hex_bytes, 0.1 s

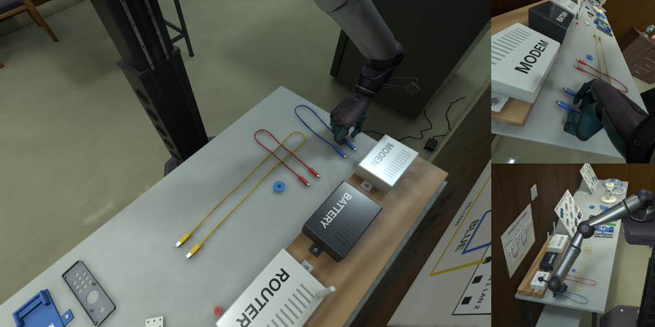R 259 608 449, 11 98 -16, -82 0 -57, 10, tips 18 29 106, 18 64 108, 6 43 74, -10 40 66, -22 39 60. Base. Camera 621, -6 85 53, 100 7 0

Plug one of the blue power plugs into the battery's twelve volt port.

800800800800800800E73800800800800800800800800800800800800800800800800800800
